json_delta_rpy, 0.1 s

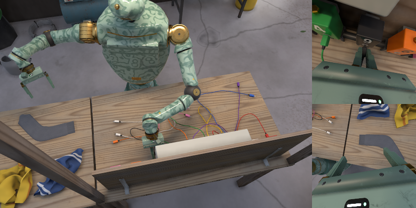R 340 -491 264, 42 30 -86, 58 -82 0, 110. L 615 144 85, 59 16 -79, 27 -96 1, 13. Base. Camera 988 181 1320, -49 -4 -87, -6 100 -1

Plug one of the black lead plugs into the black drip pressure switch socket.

{"left": {"position": {"x": 4.1, "y": 1.4, "z": -0.2}, "grip": 0.00}, "base": {"forward": -0.3, "left": 0.0, "turn_left": 0.0}}
